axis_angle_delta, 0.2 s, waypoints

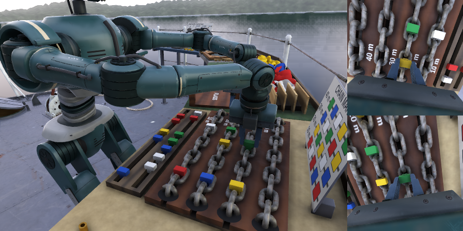R 588 -7 57, -1 21 -98, 100 -1 -1, 29. L 518 177 58, 0 -20 -98, -100 1 0, 29. Base. Camera 640 -607 399, -39 82 -41, 91 42 -3

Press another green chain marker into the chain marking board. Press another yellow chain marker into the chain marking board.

right position: 0.0 0.0 -1.2; gripper: 1.6
left position: 0.0 0.0 -1.2; rotation: 0.31 -0.94 -0.11 0.1; gripper: 1.6
base: 0.0 0.0 0.0
